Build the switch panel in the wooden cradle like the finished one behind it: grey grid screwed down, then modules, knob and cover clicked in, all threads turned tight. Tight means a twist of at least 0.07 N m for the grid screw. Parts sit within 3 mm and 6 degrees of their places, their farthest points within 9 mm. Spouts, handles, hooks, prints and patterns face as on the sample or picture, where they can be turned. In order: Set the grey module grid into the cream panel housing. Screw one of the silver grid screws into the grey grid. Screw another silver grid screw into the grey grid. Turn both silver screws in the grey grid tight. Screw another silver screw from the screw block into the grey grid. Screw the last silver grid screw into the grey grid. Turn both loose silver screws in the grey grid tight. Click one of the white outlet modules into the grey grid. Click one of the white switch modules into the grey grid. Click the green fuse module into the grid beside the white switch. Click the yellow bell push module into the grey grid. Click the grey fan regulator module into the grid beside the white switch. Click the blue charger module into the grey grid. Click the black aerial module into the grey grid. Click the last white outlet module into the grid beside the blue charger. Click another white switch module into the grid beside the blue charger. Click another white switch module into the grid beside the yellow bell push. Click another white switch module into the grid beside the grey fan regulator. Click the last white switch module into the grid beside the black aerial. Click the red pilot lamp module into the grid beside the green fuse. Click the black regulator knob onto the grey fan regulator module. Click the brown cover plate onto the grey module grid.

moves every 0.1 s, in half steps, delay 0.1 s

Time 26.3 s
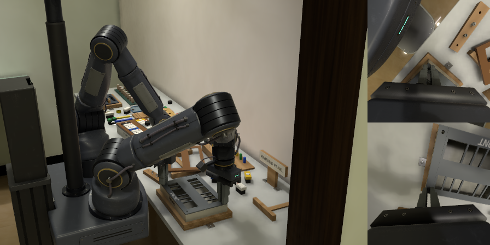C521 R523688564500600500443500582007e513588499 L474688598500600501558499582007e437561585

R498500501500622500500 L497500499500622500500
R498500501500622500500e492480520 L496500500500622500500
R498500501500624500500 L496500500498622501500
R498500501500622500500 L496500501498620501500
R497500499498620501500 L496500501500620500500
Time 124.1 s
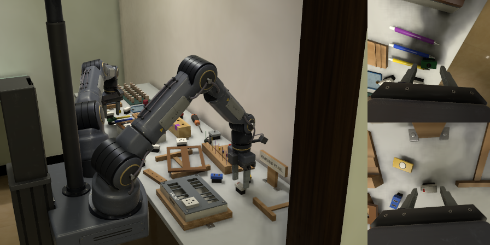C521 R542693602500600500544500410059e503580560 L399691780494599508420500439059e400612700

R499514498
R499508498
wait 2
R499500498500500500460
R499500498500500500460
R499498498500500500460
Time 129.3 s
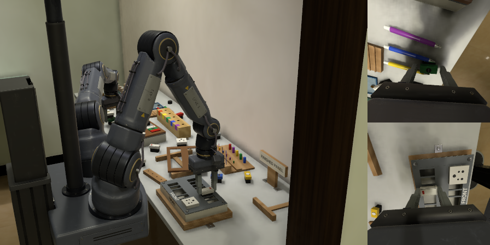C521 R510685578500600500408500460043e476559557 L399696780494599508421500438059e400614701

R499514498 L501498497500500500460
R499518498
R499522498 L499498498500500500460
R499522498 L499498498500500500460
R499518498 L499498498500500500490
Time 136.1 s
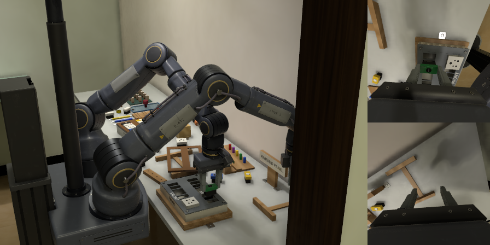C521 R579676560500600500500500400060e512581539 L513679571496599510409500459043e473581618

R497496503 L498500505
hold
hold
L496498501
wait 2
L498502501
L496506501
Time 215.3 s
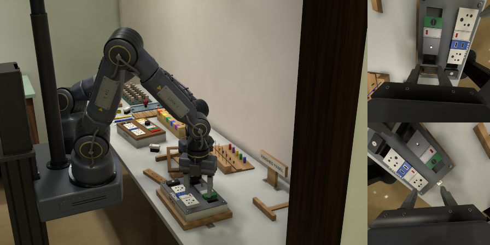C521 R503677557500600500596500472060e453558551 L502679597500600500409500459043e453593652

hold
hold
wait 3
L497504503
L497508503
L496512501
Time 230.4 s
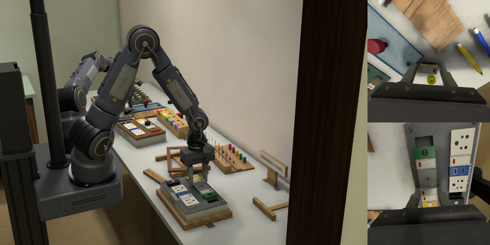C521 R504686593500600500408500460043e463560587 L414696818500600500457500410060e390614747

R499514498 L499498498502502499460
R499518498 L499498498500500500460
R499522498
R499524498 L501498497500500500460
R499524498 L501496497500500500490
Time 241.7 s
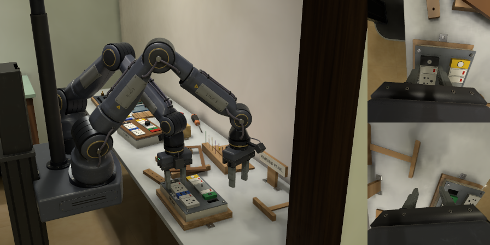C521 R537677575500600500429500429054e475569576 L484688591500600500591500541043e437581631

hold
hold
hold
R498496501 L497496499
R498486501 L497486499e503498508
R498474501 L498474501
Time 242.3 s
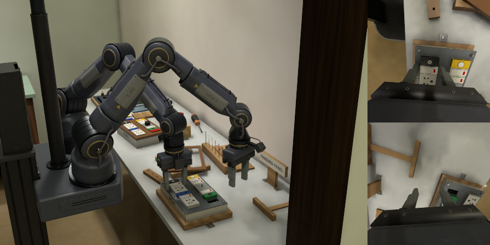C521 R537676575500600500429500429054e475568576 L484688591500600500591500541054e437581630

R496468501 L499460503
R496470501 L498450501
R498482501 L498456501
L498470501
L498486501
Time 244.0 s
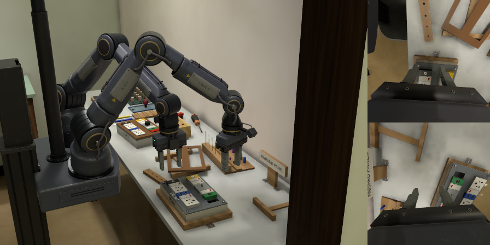C521 R531670592500600500429500429054e467566593 L479677608500600500591500541054e429576651

B509564500
B509568500
B509571499
B509571499
B510570499
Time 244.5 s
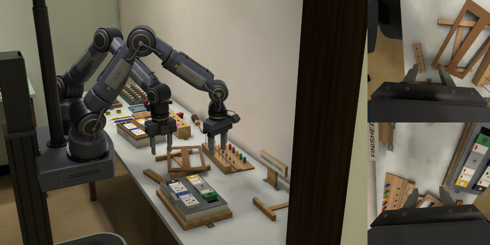C521 R522670625500600500429500429054e457566626 L469677642500600500591500541054e419576685

L499500498 B510569500
B509566500
B508562500
B507557500
B506548500
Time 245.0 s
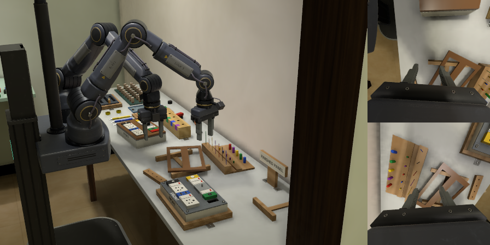C521 R512670660500600500429500430054e448566660 L460677676500600500591500540054e409576719

B505542500
B504533499
B503524500
B502515500
hold
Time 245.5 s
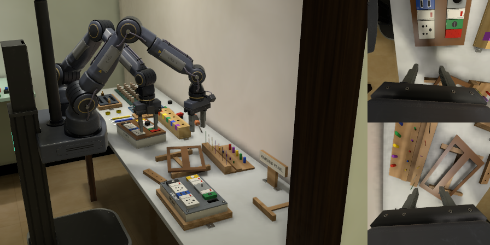C521 R506670679500600500429500430054e442566680 L454677695500600500591500540054e404576739

hold
R498498501500498500500 L498498501 B500500500
R495490510500492500500 L495490508500502500500
R493484526500480500506 L487484524500506500500
R489484551500462500500 L478484549500512500500
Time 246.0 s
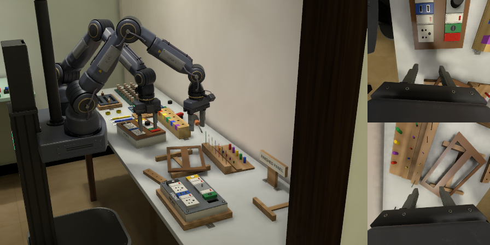C521 R505670681500600500431500428054e441566681 L453676697500600500592500540054e403575741

R484490578500444500500 L467490572500518500500
R481494603500426500500 L457494597500524500500
R477498615500418500500 L451496610500526500500
R476498620500414500500 L450498612500528500500
R477498622500414500500 L450500612500528500500e472468585
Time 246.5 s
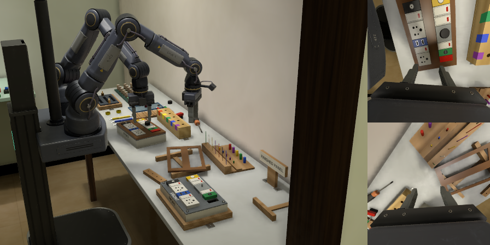C521 R502668703500600500478500402060e439564686 L444674718500600500597500523054e397565755

R477498623502412499500 L449500615500528500500e471472588
R476498624502412499500 L447498616501528502500
R475498622500412500500 L447498616501528502500
R475500622500412500500 L449498615500528500500
R477500622500414500500 L451498614500526500500
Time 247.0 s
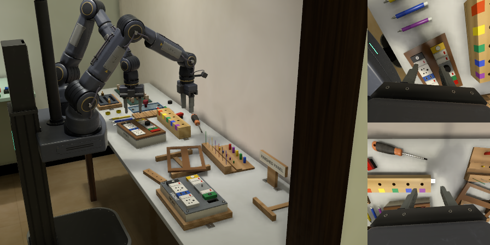C521 R496668735500600500555500416060e441568696 L431674747500600500600500498054e388557777

R477502622500414500500 L448500613503526501500
R477506622502412499500 L447500616503528501500
R477512617502414499500 L450498612500528500500
R479522616500414500500 L450498608500526500500
R478532615500414500500 L453500603503526501500
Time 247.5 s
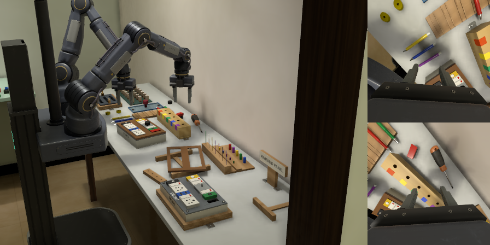C521 R490669767500600500598500481060e446578711 L418674778501600499596499473054e372554796

R480548601502414499500 L461502589503522501500
R483562587502418499500 L469506571500518500500
R489570557502430499500 L478510544500512500500
R492568531502444499500 L487512524503508501500
R497550510502466499500 L496506508503504501500
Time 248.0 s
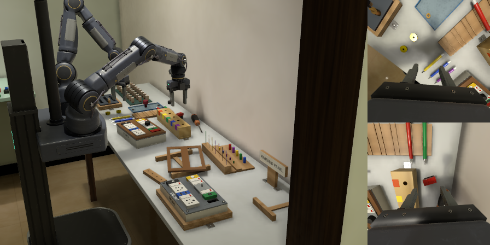C521 R485683792500600499585500553060e449597728 L408675799501600499590499456054e360554803

R500530500500486500500
R499514498500496500500
hold
hold
hold
hold
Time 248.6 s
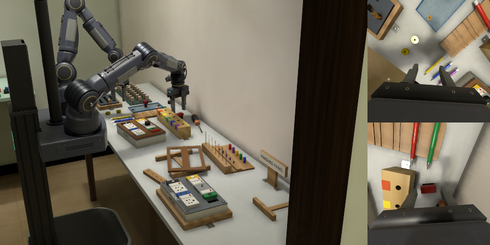C521 R485691794500600500575500566060e450602730 L408676800500600500589500454054e361554803

R500498496 L499500496
L500500496
R500498496
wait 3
R499506496
R500516494
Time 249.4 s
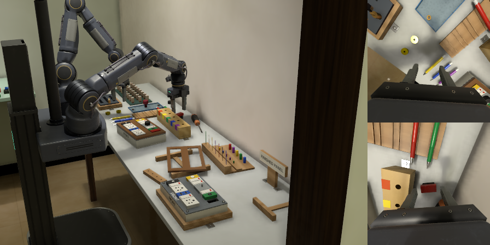C521 R485691793500600500575500566060e450602729 L408677800500600500589500454054e362555803

R500520494
R500518496
R499512496
R499508498
hold
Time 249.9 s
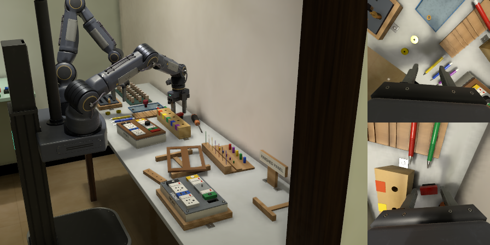C521 R485695792500600500575500566060e451604730 L408677800500600500589500454054e362555803

hold
hold
R499498498502498499460
R499498498502498499460
R499498498500500500460
hold
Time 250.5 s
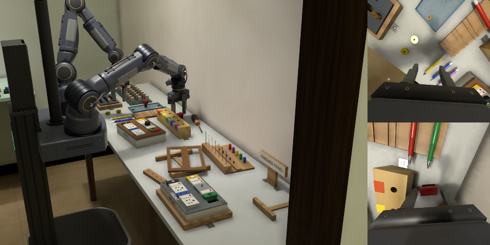C521 R485696793500600500575500566060e451604729 L408677800500600500589500454054e362555803

R497498499500500500460
R499498498500500500490
R499498498500500500490
R499500498500500500490
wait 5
R499486496 L507492506500506500500
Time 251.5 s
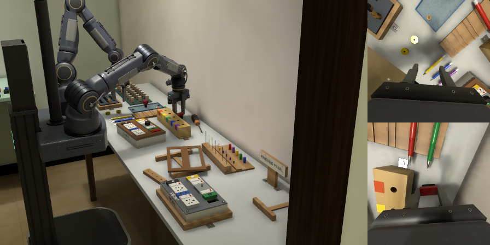C521 R485696793500600500575500566043e451604730 L408677800500600500589500454054e362555803

R497468497 L519484516500512500487
R497436499 L543484535501524497500
R495414498 L566490557501534497500
R492402496 L583496574502542499500
R485406493 L594498580502546499500
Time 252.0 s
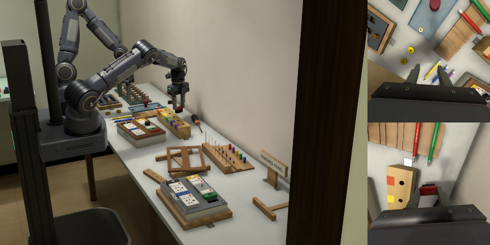C521 R485684792500600500575500566043e450598728 L417674808501600500580500441041e365556806

R475426486 L598498585501548497500e560544546
R468460484 L597500584501548497500e557550549
R472490487 L598502585503550497500
R482508492 L600506587503550497500
R492512495 L598512585501550497500
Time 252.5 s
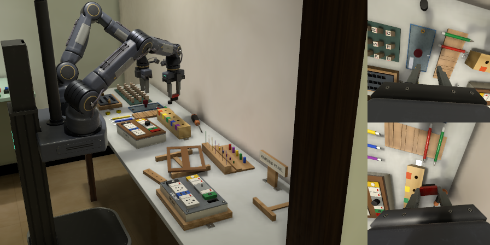C521 R479669790500600500575500566043e446587723 L442674830502600501548500412041e380567817

L598522585501550497500
R499500496 L594536580502548495500
L585550573502546495500
L562562552501542497500
L539564530501534497500
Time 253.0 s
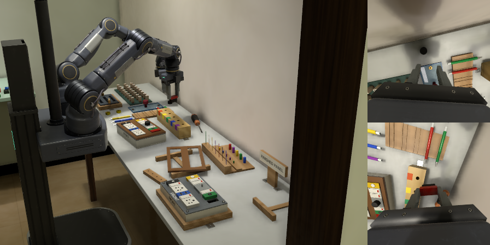C521 R478671789500600500575500566043e446586722 L466682852504600500507499400041e396590828

L517552513501520497500
L504532500501510497500
L501514497
hold
hold
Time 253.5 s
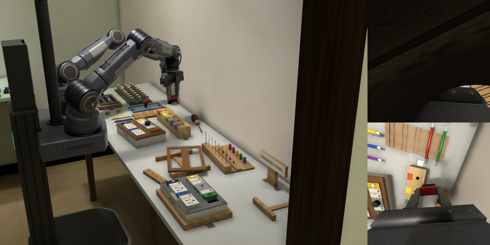C521 R478671789500600500575500566043e446586722 L471694857505600499489499401041e402602831

L499498496
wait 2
L499508496
L498518494
L498524494
L499518496502500499500
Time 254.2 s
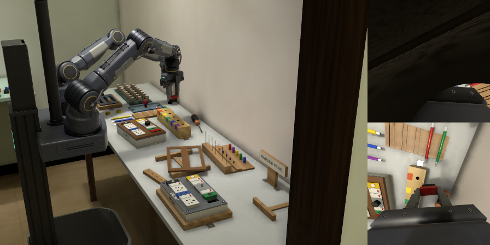C521 R478671789500600500575500566043e446586722 L471696856505600499489499401041e402603831

L499514498
L499508498
hold
hold
L499498498500500500460
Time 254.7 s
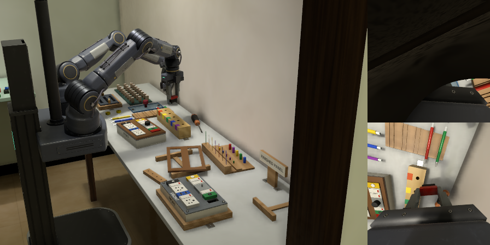C521 R478671789500600500575500566043e446586722 L471700856506600500489500401041e403605831

hold
hold
hold
hold
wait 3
R498490488500502500500 L499484496
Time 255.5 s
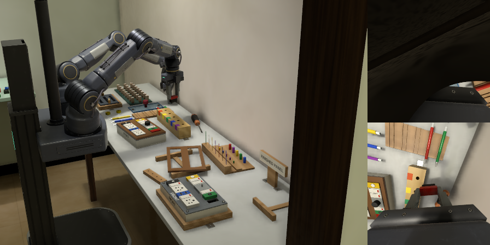C521 R478671789500600500575500566043e446586722 L472700856506600499489500401024e403605831

R495484474 L499466496
R491484446502506499500 L496438489500502500500
R487490418500508500500 L492416479500504500500
R482494394500510500500 L483404453500506500500
R480496382501512502500 L473410427500506500500
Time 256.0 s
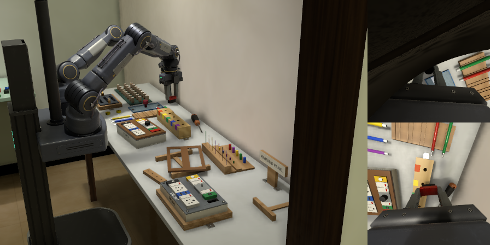C521 R476668777500600500578500563043e445579714 L471687853506600499487500401024e400597830

R479498373501514502500 L463426405501506502500
R479498373500512500500 L460446391501506502500e461430470
R478500376498512501500 L458464386500506500500
R478500376498512501500 L454476383498506501500
R480500377498512501500 L454486383498506501500
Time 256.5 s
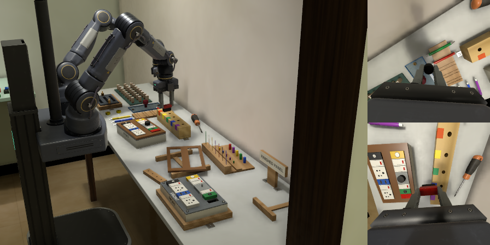C521 R471669744500600500585500553043e440565690 L461671827506600500482501402024e390577821

R479498380500512500500 L456492382500506500500
R479498380500512500500 L456496382500506500500
R479498384500512500500 L456498382498506501500
R481502398498510501500 L454498381498508501500
R485506420498508501500 L456500386500508500500
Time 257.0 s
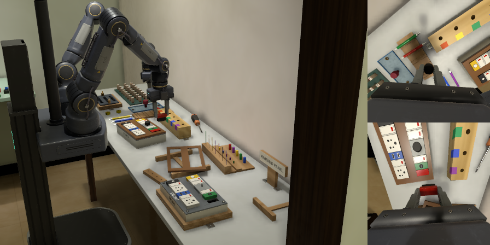C521 R466669713500600501590499544043e429558670 L450670796505600499476500403024e385566811

R492510450 L463502405
R494512472500502500500 L469506422498504501500
R497508491500502500500 L480510452
L488514473
L494508489500500500500
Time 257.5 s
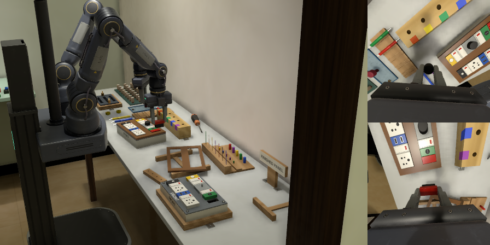C521 R465671703500600500591500541043e425557665 L442672775505600498472500404024e385562803

hold
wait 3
L498500501
R496500501 L499500503
hold
hold
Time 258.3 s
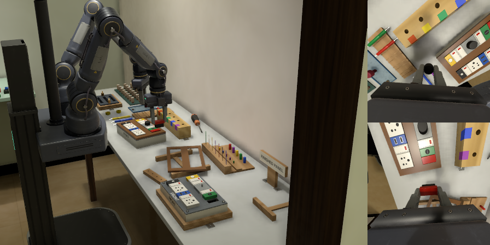C521 R465671704500600500591500540043e425557665 L442673775505600499472500404024e386563803

R498498501
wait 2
B500496500
B499489500
B499481500
B499473500
B498466500
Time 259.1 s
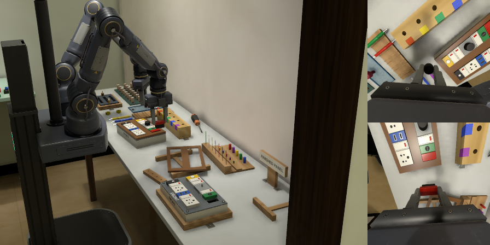C521 R466671700500600500591500541043e426557661 L443673771505600498472500404024e388563799

B498460500
B498453500
B497447500
B496441500
B497438500
